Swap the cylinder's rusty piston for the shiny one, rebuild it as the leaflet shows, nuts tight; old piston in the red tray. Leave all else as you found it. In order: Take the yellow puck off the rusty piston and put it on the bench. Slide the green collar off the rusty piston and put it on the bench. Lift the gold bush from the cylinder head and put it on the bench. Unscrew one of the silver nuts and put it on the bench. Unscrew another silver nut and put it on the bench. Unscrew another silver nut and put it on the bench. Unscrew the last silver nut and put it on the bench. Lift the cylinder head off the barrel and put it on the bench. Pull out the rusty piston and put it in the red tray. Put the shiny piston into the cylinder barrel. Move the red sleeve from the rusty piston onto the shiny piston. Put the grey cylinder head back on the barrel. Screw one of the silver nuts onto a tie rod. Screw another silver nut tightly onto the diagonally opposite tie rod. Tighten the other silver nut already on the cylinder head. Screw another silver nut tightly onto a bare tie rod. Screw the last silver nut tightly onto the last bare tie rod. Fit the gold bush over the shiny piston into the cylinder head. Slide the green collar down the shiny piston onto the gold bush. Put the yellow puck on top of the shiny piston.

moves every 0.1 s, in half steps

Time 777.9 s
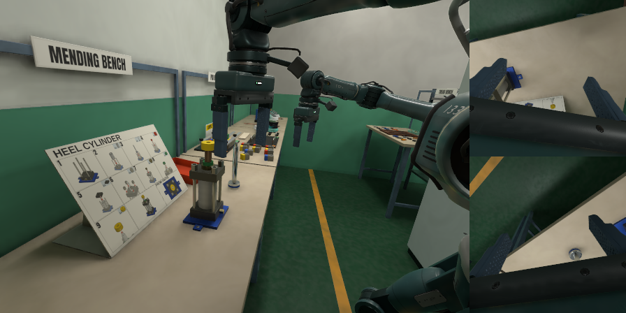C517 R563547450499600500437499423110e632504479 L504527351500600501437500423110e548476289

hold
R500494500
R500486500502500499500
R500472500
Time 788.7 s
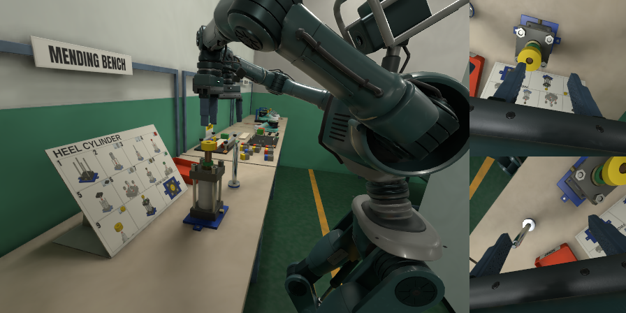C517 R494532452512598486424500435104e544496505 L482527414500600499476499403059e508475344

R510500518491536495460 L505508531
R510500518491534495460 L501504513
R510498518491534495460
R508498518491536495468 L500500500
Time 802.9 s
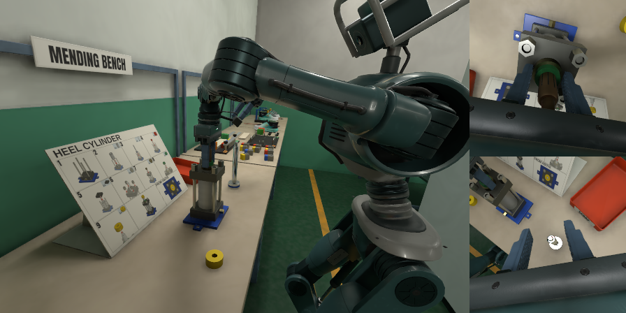C517 R502530482445577467448500586045e596507535 L481561421500600500476500403046e500494350

L500500500
L499498498
L497494499
hold
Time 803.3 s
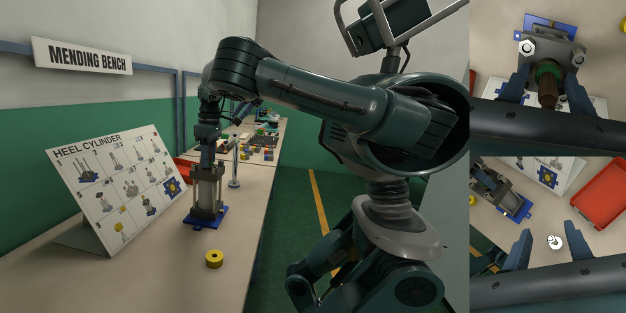C517 R502530482445577467448500586045e596507535 L481561421500600500476500403051e500494350

hold
L500500500500500500460
L500500500500500500460
L500500500500500500462
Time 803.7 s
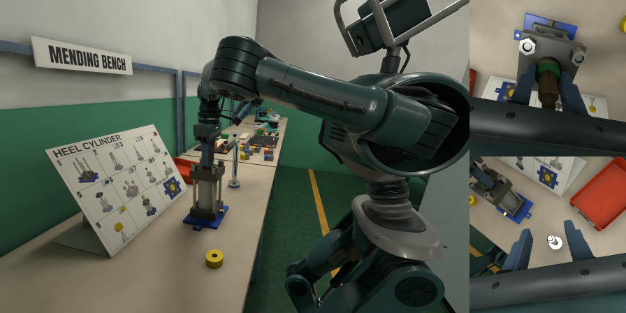C517 R502530482445577467448500586045e596507535 L480560421500600500476500403033e501494350

hold
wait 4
L500488500
L500472500
L500448500
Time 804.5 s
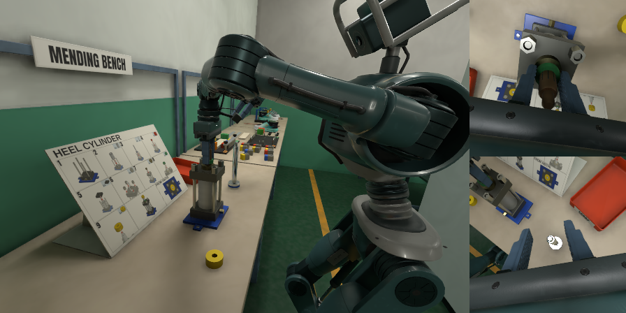C517 R502531482445577467448500586045e596507535 L480557421500600500476500403032e501493350

L500432500
L500426500
L500418500
L497422497
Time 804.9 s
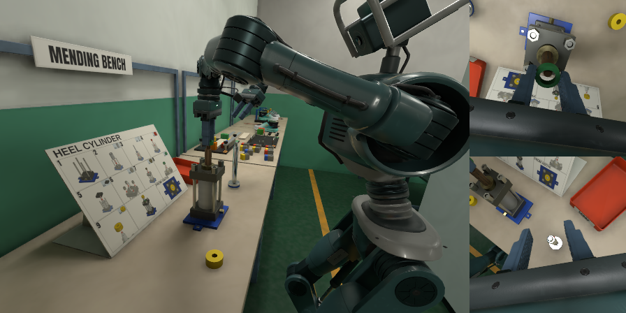C517 R502530482445577467448500586045e596507535 L480541421500600500476500403032e503487349

L493442490500498500500
L483486477500496500500
L472516462500496500500
L463542446499496498500e495516459
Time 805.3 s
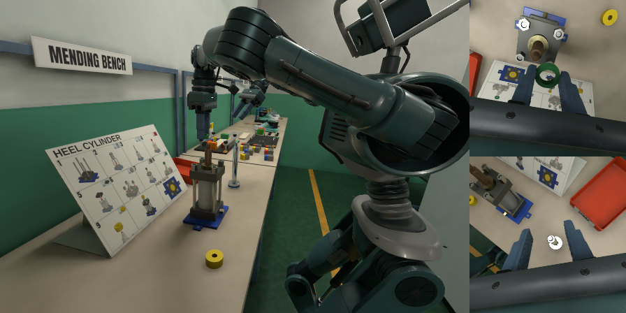C517 R502530482445577467448500586045e596507535 L476539415500600501478501402032e503486346

L454556435499496498500
L452564429500494500500
L452564429
L452566429500496500500
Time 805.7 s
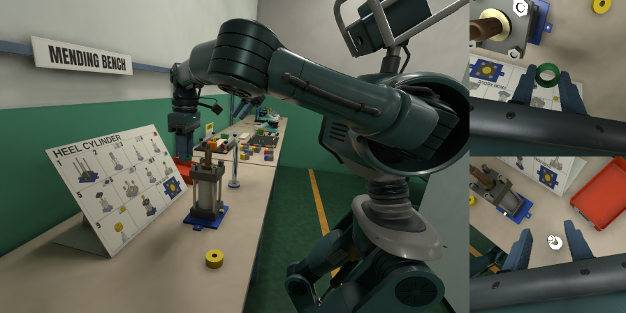C517 R502530482445577467448500586045e596507535 L466552400500600501482501402032e502492335

L451566432500494500500
L452572436500494500500
L457578440500494500500
L463586446500494500500
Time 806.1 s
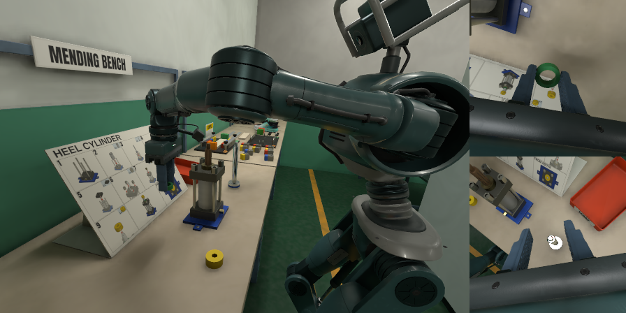C517 R502530482445577467448500586045e596507535 L456569386501600501486501401032e501501328

L468590453499494503500e497540488
L475596463499494503500e497538497
L479600472500494500500
L485602480500496500500
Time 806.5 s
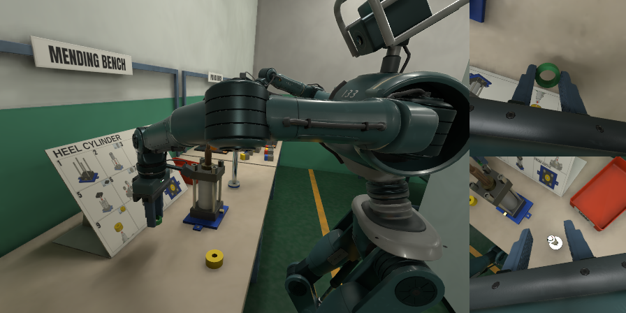C517 R502530482445577467448500586045e596507535 L450590378501600500491500400032e500511327

L491596489501496502500
L498578495
L500558500500498500500
L500536500
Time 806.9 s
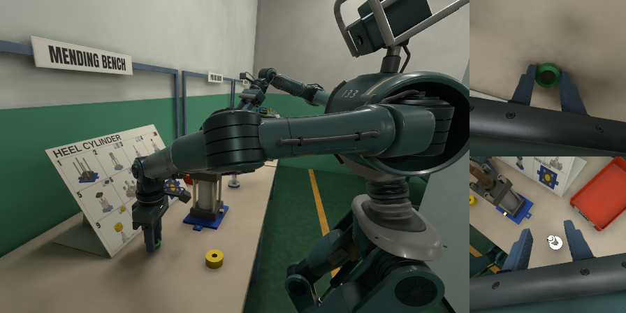C517 R502530482445577467448500586045e596507535 L450606377500600500493500400032e500520330

L500522500
L500510500
hold
hold
L500502500
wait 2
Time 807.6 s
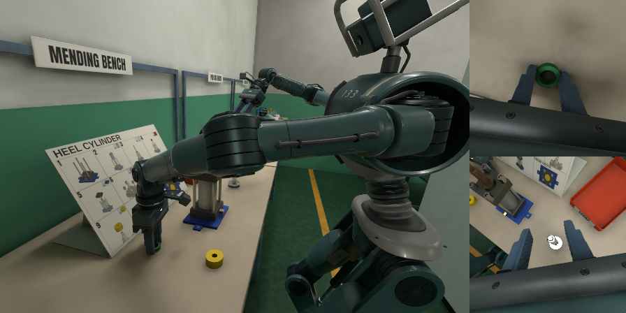C517 R502530482445577467448500586045e596507535 L450607377500600500493500400032e500522331

hold
L500500500
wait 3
L500500500500500500514
hold
hold
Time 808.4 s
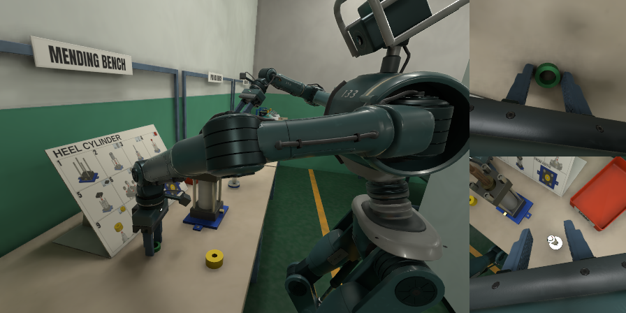C517 R502530482445577467448500586045e596507535 L450607377500600500493500400046e500522331

hold
hold
L500494500
L500482500
L501458502
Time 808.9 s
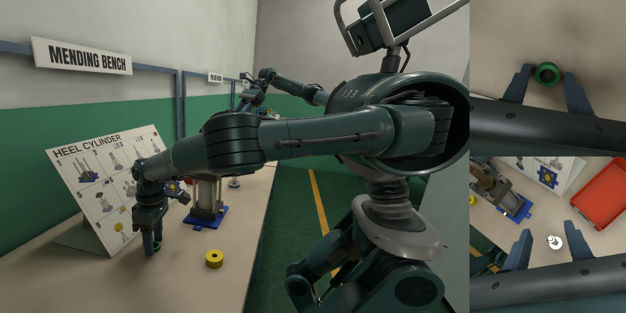C517 R502530482445577467448500586045e596507535 L450606377500600500493500400046e500521330

L504430505500502500500
L507408510500504500500
L512396519500506500509
L521396528500506500500
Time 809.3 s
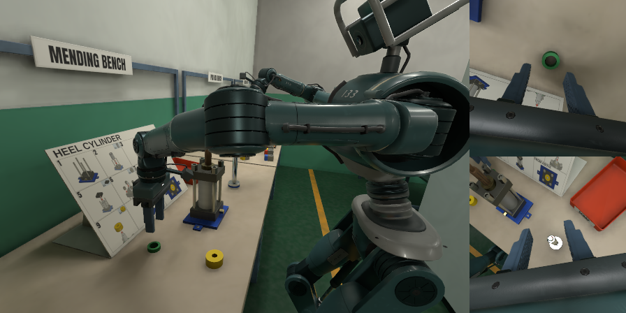C517 R502530482445577467448500586045e596507535 L451587379500600500490500401052e501511327

L528400538500504500500
L534408548500504500500
L537414556499506498500e501450523
L542416560499506498500
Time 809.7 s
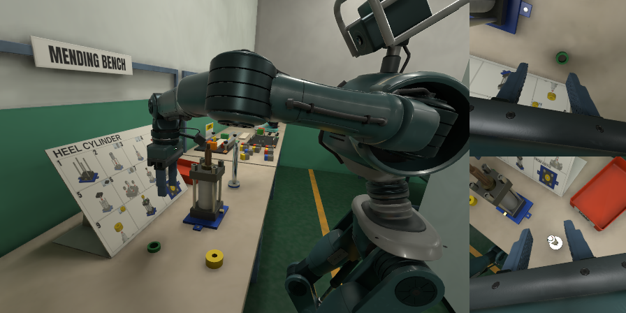C517 R502530482445577467448500586045e596507535 L457569388499600501487500401055e501500328

L544420561500504500500
L545422563500504500500
L543422564500504500500
L543422564500504500500
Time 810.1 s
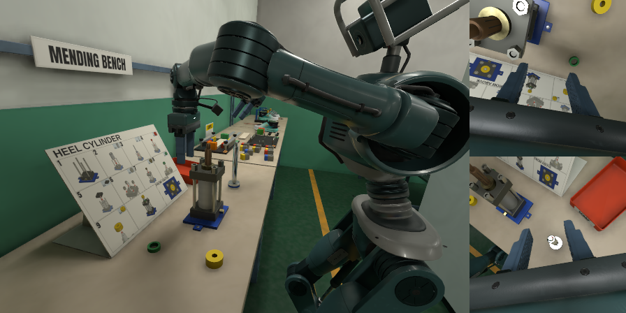C517 R502530482445577467448500586045e596507535 L468549403500600500483500402055e502492336

L543422564500506500500
L542432562
L540450557499506498500
L533484545501506497500e507484536
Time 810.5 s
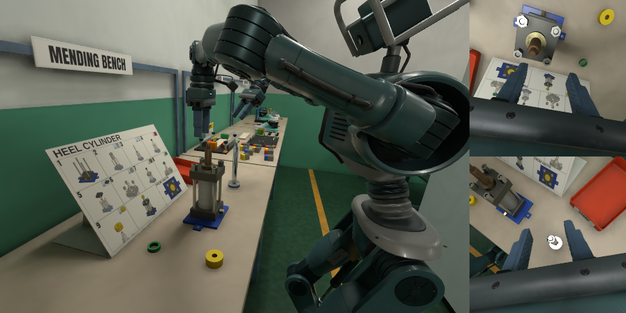C517 R502530482445577467448500586045e596507535 L477534416500600500479500402055e503485346

L523524532502506499500
L512552517
L505566507500502500500
L501568502
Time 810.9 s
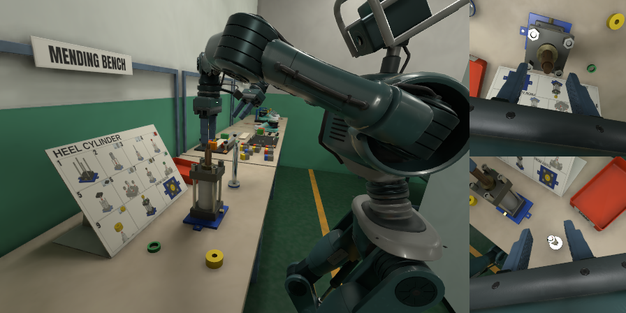C517 R502530482445577467448500586045e596507535 L480541421500600500476500403055e503487349

L500566500
L500564500
L500564500
L500554500
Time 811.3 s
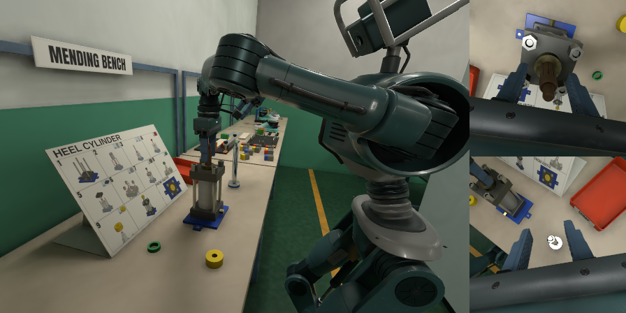C517 R502530482445577467448500586045e596507535 L480557421500600500476500403055e500494349

L502542499
L500526500
hold
L500500500
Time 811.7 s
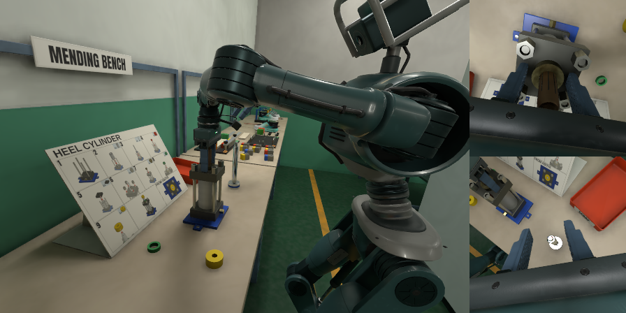C517 R502530482445577467448500586045e596507535 L480564421500600500476500403055e500497349

L502498499500502500460
L500500500500502500460
L500500500500500500460
L500500500500500500460
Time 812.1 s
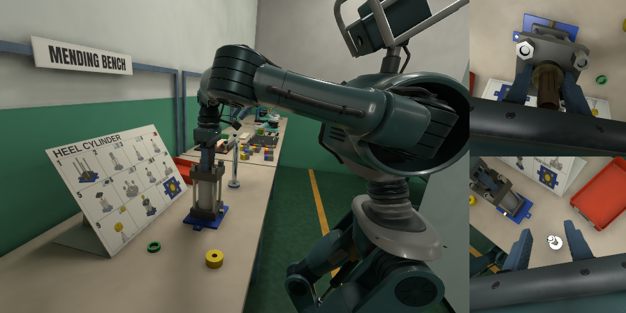C517 R502530482445577467448500586045e596507535 L480563421500600500475500403042e500497349

L500500500500500500490
L500500500500500500490
L500500500500500500490
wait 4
L500486500
L500472500
L500446500
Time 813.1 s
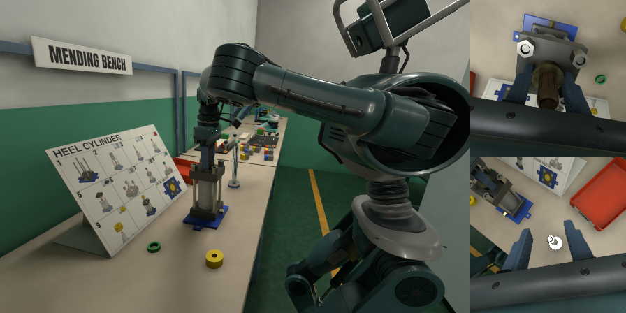C517 R502531482445577467448500586045e596507535 L480561421501600500475500403041e500497349

L501426502e510460498
L500416500e512456501
L500430500e510468502
L498438501e510472502
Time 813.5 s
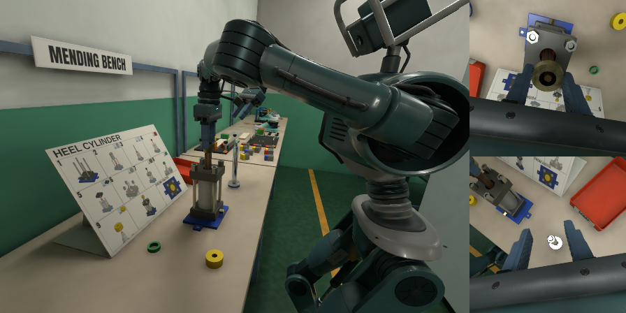C517 R502530482445577467448500586045e596507535 L480544421500600500475500403041e502489349

L500440500
L505440496
L510450489
L522482475500498500500
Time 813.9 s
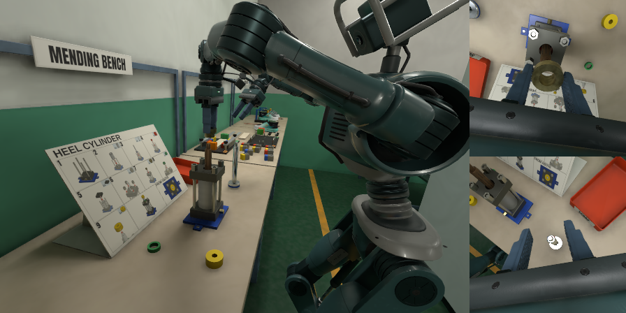C517 R502530482445577467448500586045e596507535 L482533419500600501475501403041e504483348

L534514463
L546544451
L555564446
L555576446e500522439
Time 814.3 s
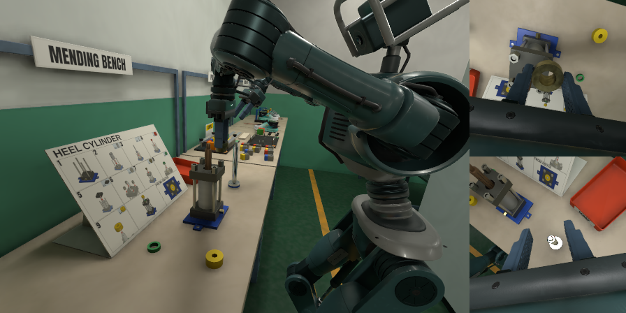C517 R502530482445577467448500586045e596507535 L492544409500600500476500403041e504485336

L552580449e501524447
L547586453e500530454
L543590457e497534464
L536596462e495538474
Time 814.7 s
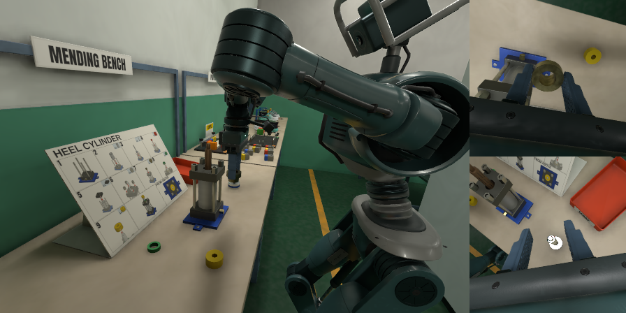C517 R502530482445576467448500586045e596507535 L502563399500600500476500403041e504492326

L530598469e493544484
L526602475e492548491
L521602482e490550498
L514602487e490552507
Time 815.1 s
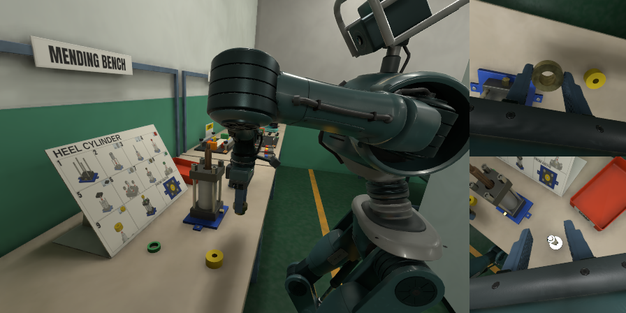C517 R502530482445577467448500586045e596507535 L507586394500600500476500403041e502502324

L508598492e490552513
L505582496e492542512
L502558499
L500536500
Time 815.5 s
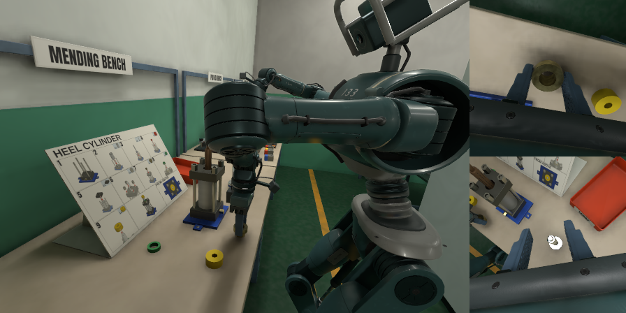C517 R502530482445577467448500586045e597507535 L508602393500600500476500403041e500511327

L500522500
L500510500
hold
hold
L500500500
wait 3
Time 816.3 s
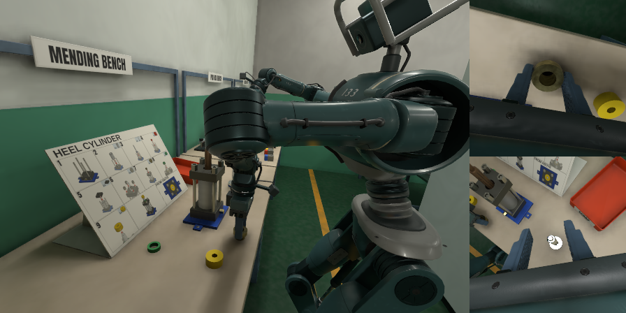C517 R502530482445577467448500586045e597507535 L508604393500600500476500403041e500513328

L500500500500500500514
hold
hold
hold
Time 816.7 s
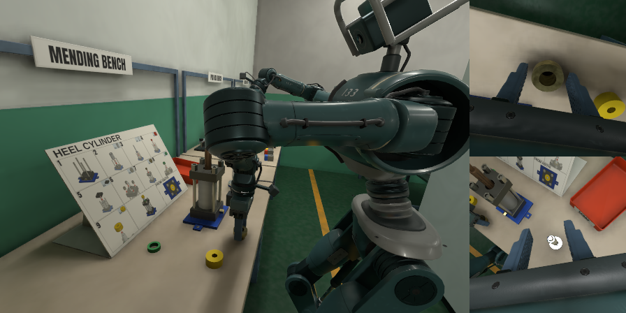C517 R502530482445577467448500586045e597507535 L508604393500600500476500403055e500513328

hold
L500490500
L500478500
L498452501
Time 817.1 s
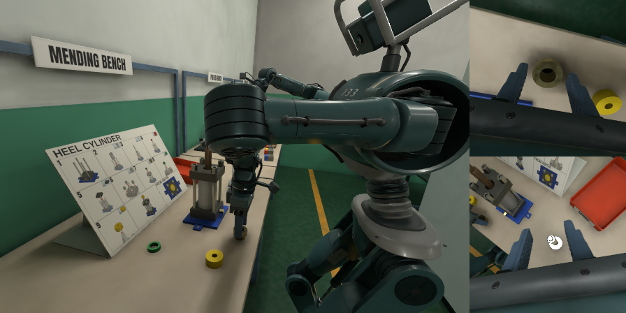C517 R502530482445577467448500586045e597507535 L508600393500600500476500403055e500512327

L497426503500500500471
L491404508
L483396512
L476396519
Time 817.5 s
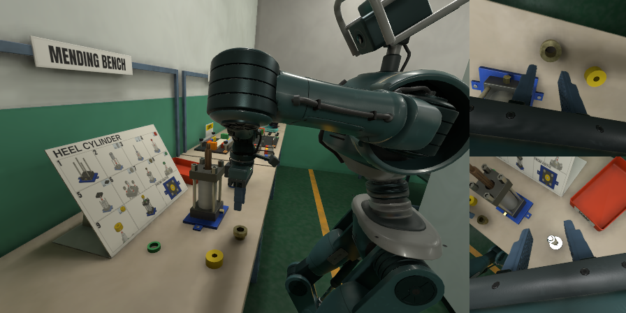C517 R502530482445577467448500586045e597507535 L505579395500600500476500403028e502502325

L466400528e507448510
L456406534e504452524
L450414541e501462532
L446424546e499472538
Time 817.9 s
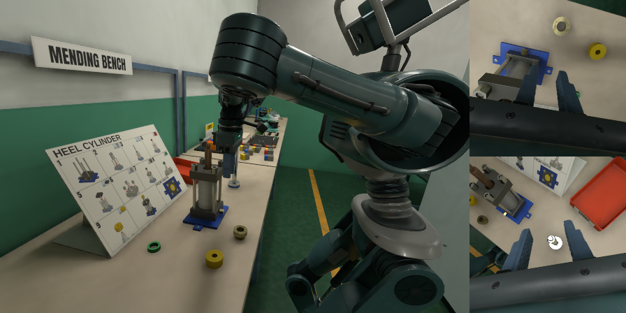C517 R502530482445577467448500586045e597507535 L496559403500600500476500403026e503492329

L446438546e498480545
L453468538
L466500528
L480528515
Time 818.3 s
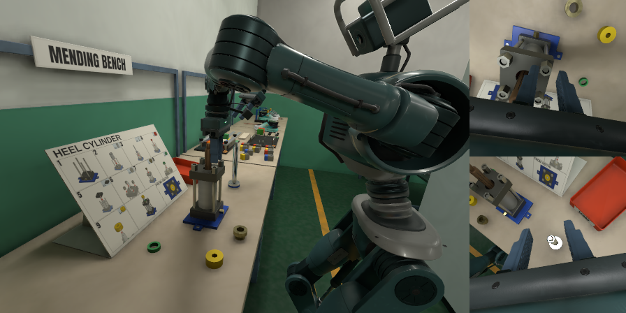C517 R502530482445577467448500586045e597507535 L487554411500600500476500403026e502490337

L492542506
L498542501
L500534500
L500520500
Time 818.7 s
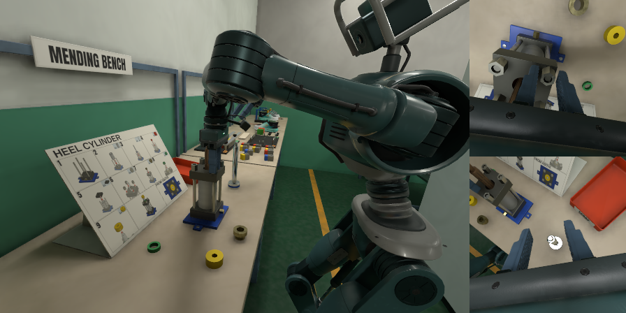C517 R502530482445577467448500586045e597507535 L486563411500600500476500403026e501494338

L500508500
hold
hold
L500500500500502500474
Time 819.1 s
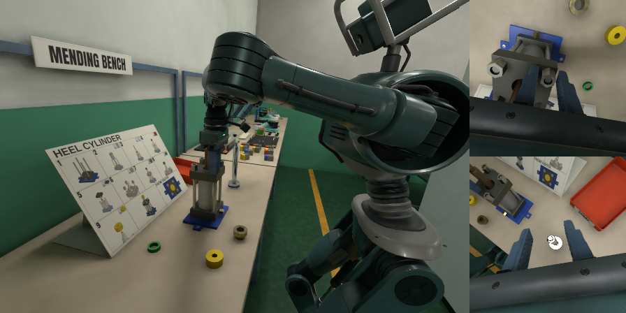C517 R502530482445577467448500586045e597507535 L486563411500600500476500403026e500495339

hold
L500500500500500500500
hold
L500500500500496500500
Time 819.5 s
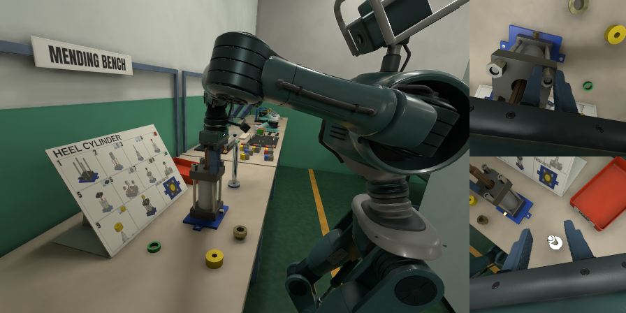C517 R502530482445577467448500586045e597507535 L486563411500600500475500403017e500495338

L500500500500462500500
L500500500500418500500e503486503
L500500500500394500500
L500500500501390502500
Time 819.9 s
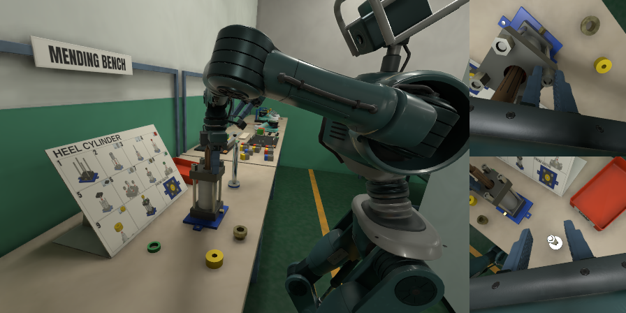C517 R502530482445577467448500586045e597507535 L486563411500600500534500406017e501493339

L500500500501388502500e504482505
L500500500501388502500
L499500498499390503500
L499500498499390503500
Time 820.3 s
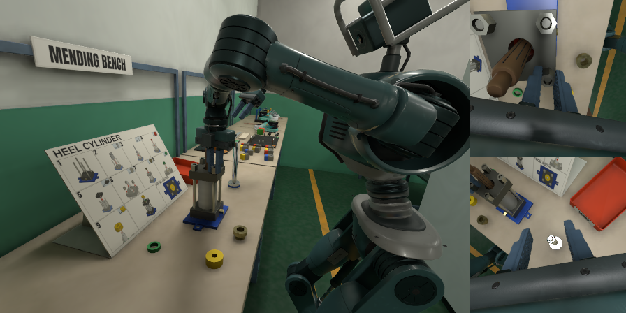C517 R502530482445577467448500586045e597507535 L486563411501600501592500462017e502490340

L501500497499388503500e508476508
L501500497499388503500
L501500497499388503500
L501500497496388502500
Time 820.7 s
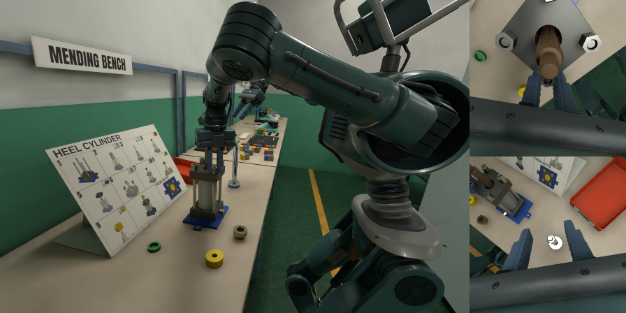C517 R502530482445577467448500586045e597507535 L486563411500600501590499543017e503486341

L501500497496388502500e508474514
L501502497496390502500
L503502497496388502500
L503502497496388502500e512474517
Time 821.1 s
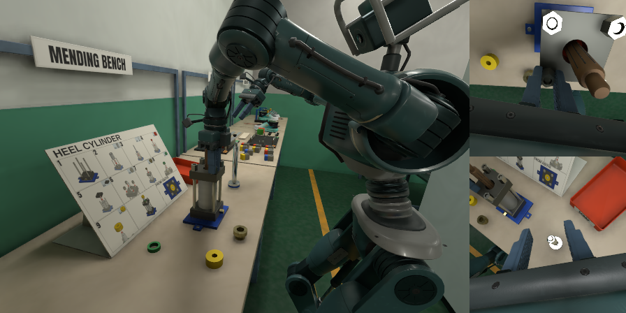C517 R502530482445577467448500586045e597506535 L486563411500600501530499596017e505481343

L503502497496390502500
L503502497496390502500
L503502497496388502500
L504502498496388502500e507488512
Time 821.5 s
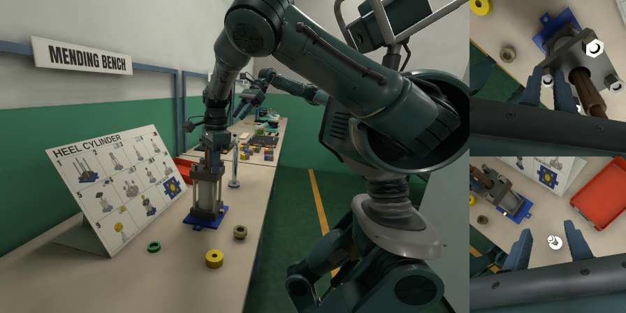C517 R502530482445577467448500586045e597507535 L486563411500600501450499586017e507476346

L504502498497388499500e500502504
L502502499497392499500e500500504
L502502499497428499500
L502502499497470499510
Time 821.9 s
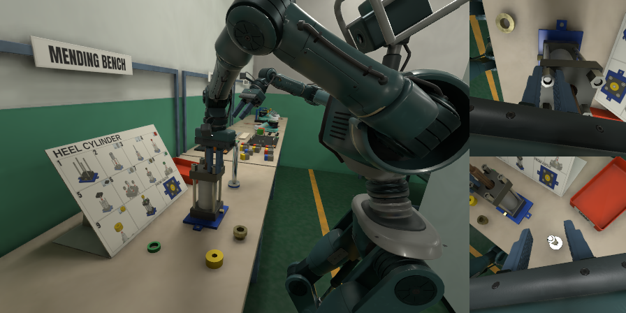C517 R502530482445577467448500586045e597507535 L486563411500600501408500540017e507475347

hold
L500498500
hold
hold
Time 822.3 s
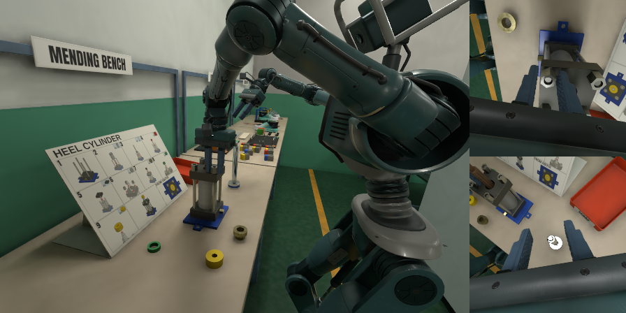C517 R502530482445577467448500586045e597507535 L486563411501600500408500539027e508475347

hold
L500500500500544500500
L500500500500590500500
L500502500500608500500
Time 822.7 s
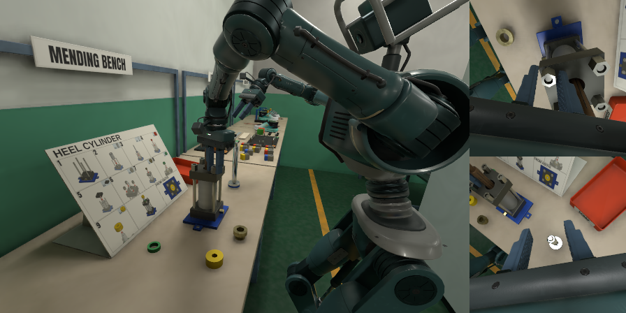C517 R502530482445577467448500586045e597507535 L486563411500600500432500573027e506477346

L500500500500608500500
L500500500499608498500
L500500500499608498500
L500500500502608499500
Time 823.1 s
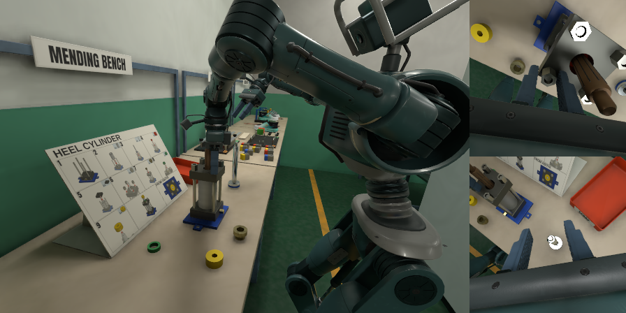C517 R502530482445577467448500586045e597507535 L486563411500600499505500600027e504483343

L500500500502608499500
L500500500500608500500e495516493
L501502502499610498500
L501500502499610498500
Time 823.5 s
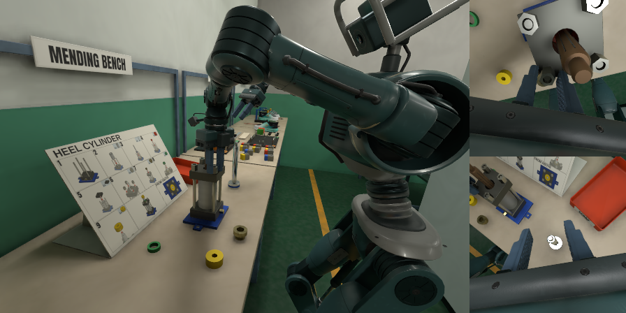C517 R502530482445577467448500586045e597507535 L487563411500600500576500565027e503487341

L500500500500608500500
L499500498500608500500e496512495
L500500500499608498500
L498500501499608498500
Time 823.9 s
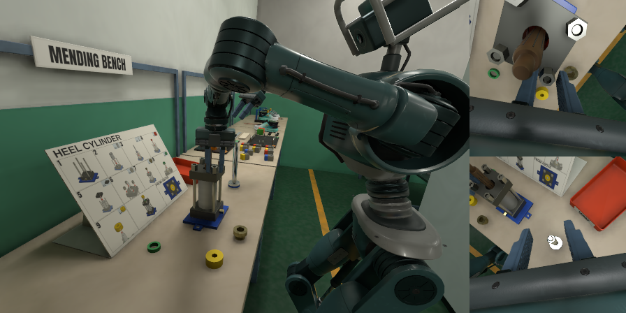C517 R502530482445577467448500586045e597507535 L486563411500600500599500490027e501490340

L500500500502608499500
L500500500502608499500
L500500500499608498500e497510499
L500500500499608498500
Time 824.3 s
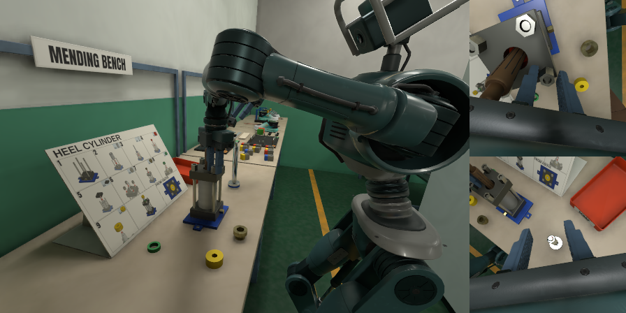C517 R502530482445577467448500586045e597507535 L486563411500600500562500422027e501494339

L501500502500608500500
L500500500500608500500
L500500500500608500500
L500500500500608500500e499506498
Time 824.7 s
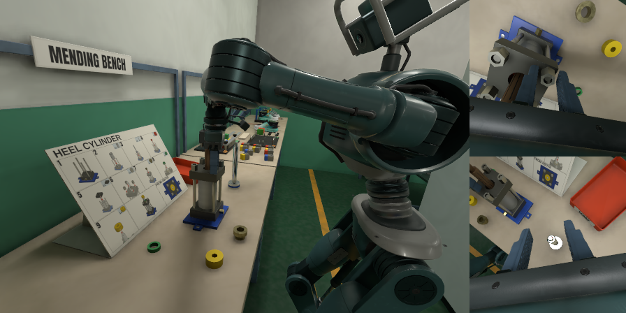C517 R502530482445577467448500586045e597506535 L486563411500600501487500401027e500497338

L502502499499608498500
L501500502499610498500
L500500500499600498500
L500500500500564500500
